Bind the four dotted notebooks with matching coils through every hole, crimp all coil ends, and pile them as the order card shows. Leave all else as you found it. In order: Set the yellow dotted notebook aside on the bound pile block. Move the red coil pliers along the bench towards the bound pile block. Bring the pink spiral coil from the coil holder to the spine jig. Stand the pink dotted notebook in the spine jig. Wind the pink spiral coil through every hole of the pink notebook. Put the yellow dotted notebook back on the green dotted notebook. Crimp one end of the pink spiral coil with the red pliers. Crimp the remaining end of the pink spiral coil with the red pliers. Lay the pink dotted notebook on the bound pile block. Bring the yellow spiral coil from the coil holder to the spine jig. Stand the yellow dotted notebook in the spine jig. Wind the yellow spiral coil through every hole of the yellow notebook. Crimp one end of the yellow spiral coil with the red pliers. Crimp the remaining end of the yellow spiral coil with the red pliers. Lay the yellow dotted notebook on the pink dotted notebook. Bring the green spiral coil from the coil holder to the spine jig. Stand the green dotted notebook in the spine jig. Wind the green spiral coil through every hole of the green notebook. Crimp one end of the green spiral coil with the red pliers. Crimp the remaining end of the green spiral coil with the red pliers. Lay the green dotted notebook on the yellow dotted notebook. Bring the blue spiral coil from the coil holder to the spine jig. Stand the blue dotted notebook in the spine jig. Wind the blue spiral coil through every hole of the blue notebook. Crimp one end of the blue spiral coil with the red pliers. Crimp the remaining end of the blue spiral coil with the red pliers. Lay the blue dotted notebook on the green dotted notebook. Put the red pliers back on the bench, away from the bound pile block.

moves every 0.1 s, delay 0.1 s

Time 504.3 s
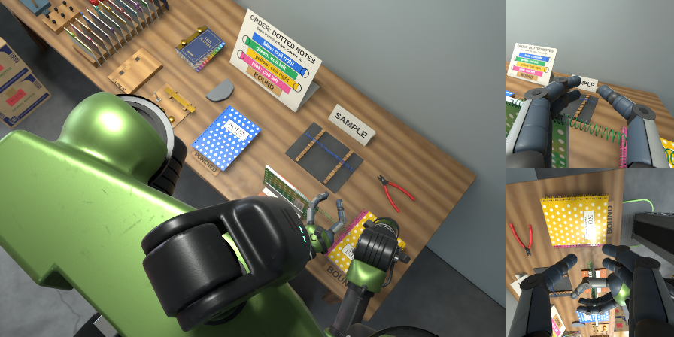C570 R575776299499600501433500426036t500473646i512526647m488526647e531737208 L557787335540500592592500460025t500521645i512479647m488479647e447740305

L509493514
L491493488
L477495466
L468499453
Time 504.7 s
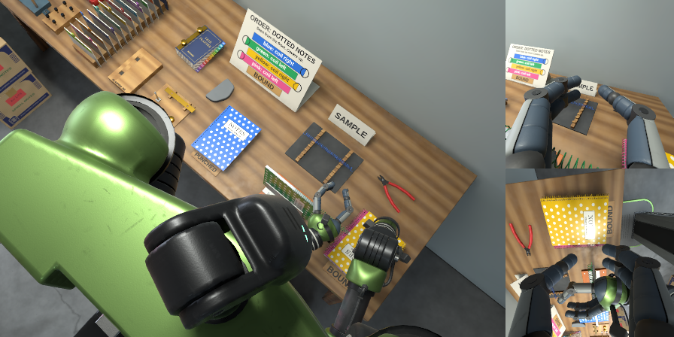C570 R575777299499600500433500426036t500473646i512526647m488526647e531737208 L557785335540501591591500460025t500521645i512479647m488479647e446740306

L467502452
L476502466
L487501482
L496500494
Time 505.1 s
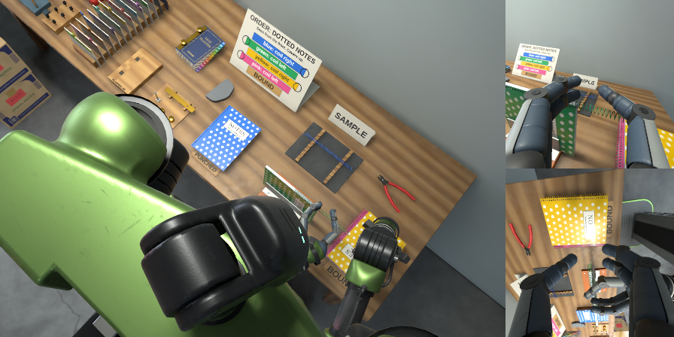C570 R575776299499600501433500426036t500473646i512526647m488526647e531737208 L548786322541500591591500459025t500521645i512479647m488479647e443740310

hold
hold
hold
hold
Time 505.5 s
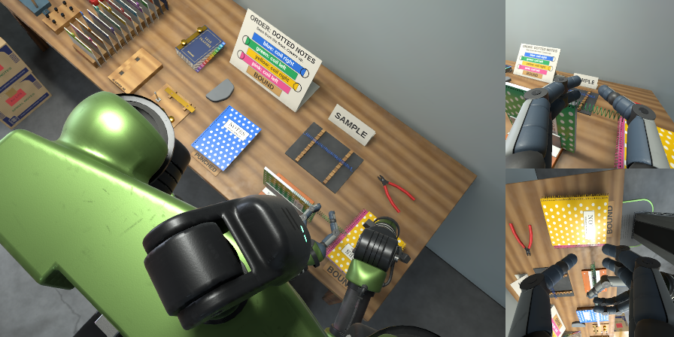C570 R575777299499600501433500426036t500473646i512526647m488526647e531737208 L548786322540500591591500460025t500521645i512479647m488479647e444740310

hold
hold
hold
hold
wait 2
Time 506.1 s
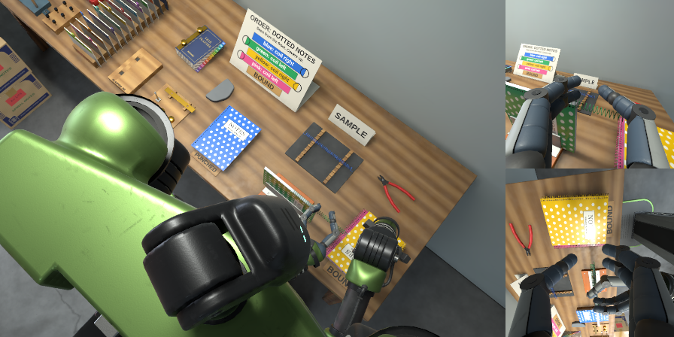C570 R575776299499600501433500426036t500473646i512526647m488526647e531737208 L548786322540500591591500460025t500521645i512479647m488479647e444740310

hold
L500503501
L503506505
L512506519
L522503534
L529500546
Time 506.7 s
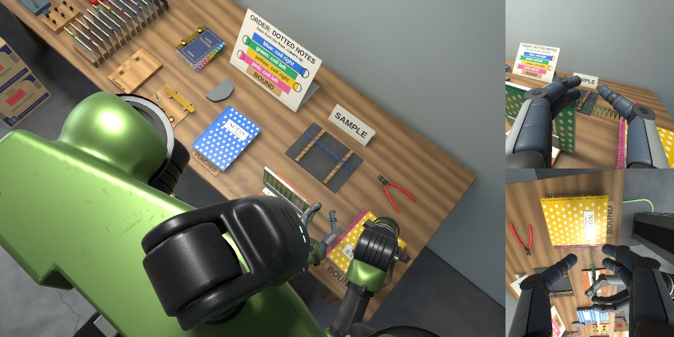C570 R575776299499600501433500426036t500473646i512526647m488526647e531737208 L550787325540500591591500460025t500521645i512479647m488479647e445740308

L530499547
L521496534m500499500
L508494515
L491493488
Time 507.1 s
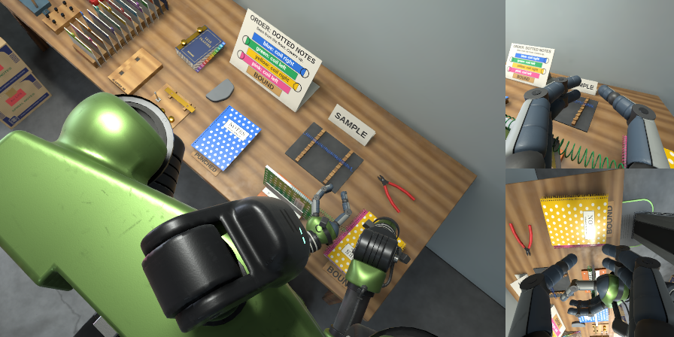C570 R575777299499600501433500426036t500473646i512526647m488526647e531737208 L559786339540500592592500460025t500521645i512479647m488479647e448740304

L477495466
L468498452
L467502452
L477505467m500501500
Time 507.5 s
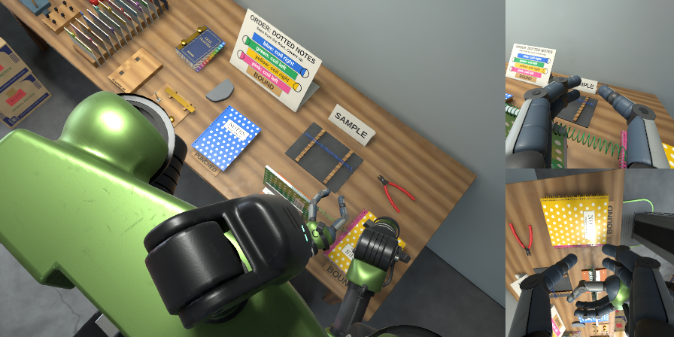C570 R575776299499600500433500426036t500473646i512526647m488526647e531737208 L552785329541500591591500459026t500521645i512479647m488478647e443740308

L491508488
L509506513
L522503533
L529500545
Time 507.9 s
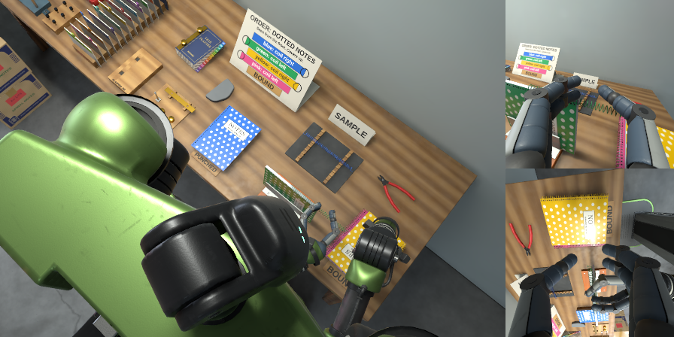C570 R575776299499600501433500426036t500473646i512526647m488526647e531737208 L550787325541500591591500459025t500521645i512479647m488479647e445740308

L530499547
L521496534
L509493515
L491493488
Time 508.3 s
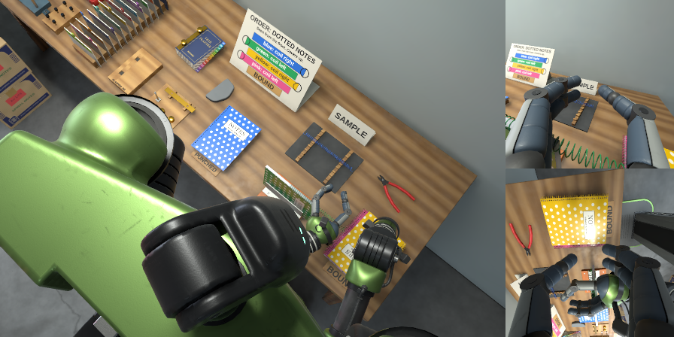C570 R575777299499600501433500426036t500473646i512526647m488526647e531737208 L559786339540500592592500460025t500521645i512479647m488479647e448740304

L477495466
L468499452
L467502452
L477505467
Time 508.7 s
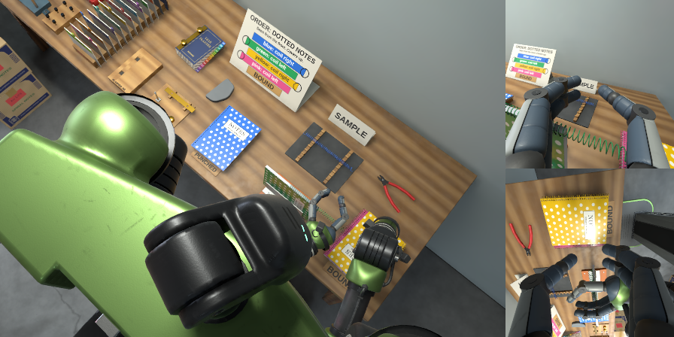C570 R575777299499600500433500426036t500473646i512526647m488526647e531737208 L552785329541500591591500459025t500521645i512479647m488479647e443740308

L491508487
L509506513
L522503533
L530500545
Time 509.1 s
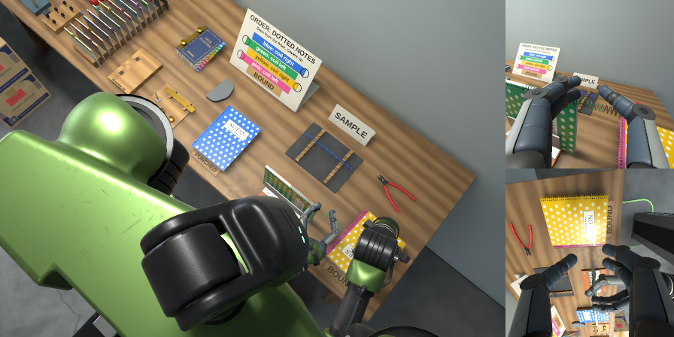C570 R575776299499600501433500426036t500473646i512526647m488526647e531737208 L550787325541500591591500459025t500521645i512479647m488479647e445740308

L530499547
L521496534
L508494515
L491493488
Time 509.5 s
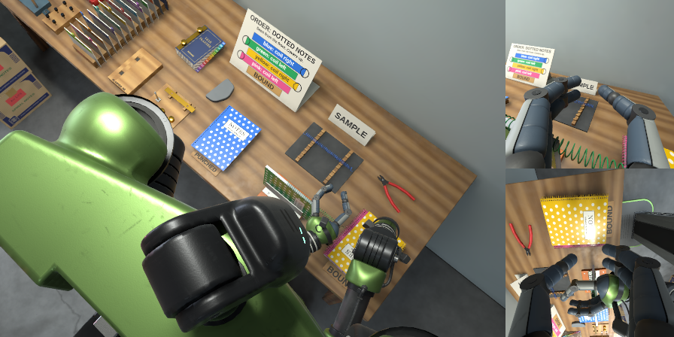C570 R575777299499600501433500426036t500473646i512526647m488526647e531737208 L559786339540500592592500460025t500521645i512479647m488479647e448740304

L477495466
L469498452
L467502452
L477505467
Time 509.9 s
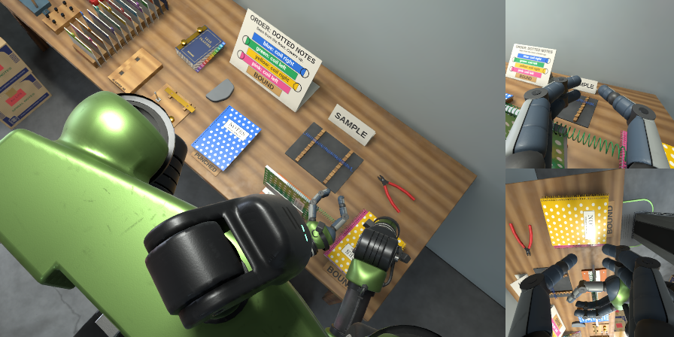C570 R575777299499600500433500426036t500473646i512526647m488526647e531737208 L552785329541500591591500459025t500521645i512479647m488479647e444740308

L491508488
L509506513
L522503533
L529500545
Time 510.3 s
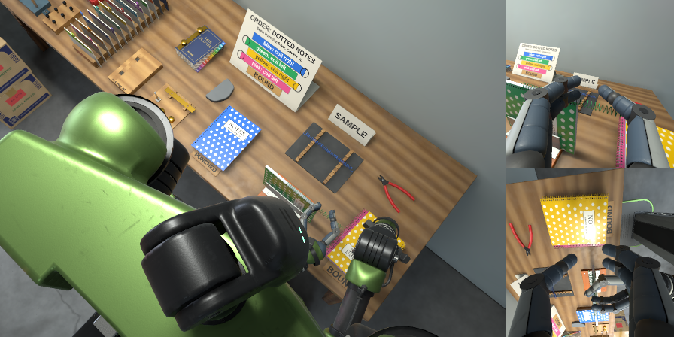C570 R575776299499600501433500426036t500473646i512526647m488526647e531737208 L550787325541500591591500459025t500521645i512479647m488479647e445740308

L530499547
L521496534m500499500
L509494515
L491493487
